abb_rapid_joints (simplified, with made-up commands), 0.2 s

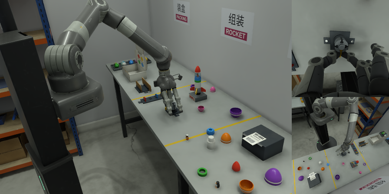R joints -43 67 -51 106 52 53 51, 562 1 54, -4 -11 -99, -30 -95 11, 0, tips 0 -11 175, 30 99 175, 0 10 178, -30 99 175. Torso joints 871. Camera -237 -929 742, 51 73 -46, 78 -61 -10
MoveAbsJ [-43.5,67.2,-50.8,106.5,51.7,52.9,51.0], v10, fine, tool0;
g_MoveTo 0.0;
Set_thumb [0.0,-11.3,175.2];
Set_index [30.3,99.4,174.9];
Set_middle [0.0,10.0,177.8];
Set_ring [-30.3,99.4,174.9];
Set_torso [870.9];

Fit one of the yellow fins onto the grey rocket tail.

MoveAbsJ [-43.4,67.3,-50.7,106.4,51.8,52.9,51.0], v10, fine, tool0;
g_MoveTo 1.3;
Set_thumb [0.0,-13.8,174.6];
Set_index [30.3,99.3,175.0];
Set_middle [0.0,12.6,177.2];
Set_ring [-30.3,99.3,175.0];
